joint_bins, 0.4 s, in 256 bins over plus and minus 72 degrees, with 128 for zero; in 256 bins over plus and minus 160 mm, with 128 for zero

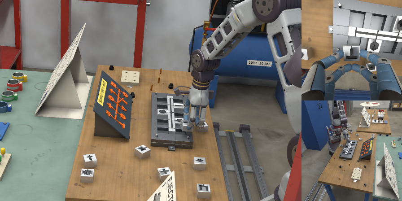R joints 5 30 113 3 34 23, 805 -36 76, 5 2 -100, 87 -50 3, 34, tips 19 -25 146, 18 25 147, -18 6 141, -18 -6 141. Torso joints 396. Base. Camera -302 1106 967, 68 -57 -46, -61 -79 8

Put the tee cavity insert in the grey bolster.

126 129 126 128 126 142 38 128 128 128 128 128 128 128 128 128 128 128 128 128 128 128 128
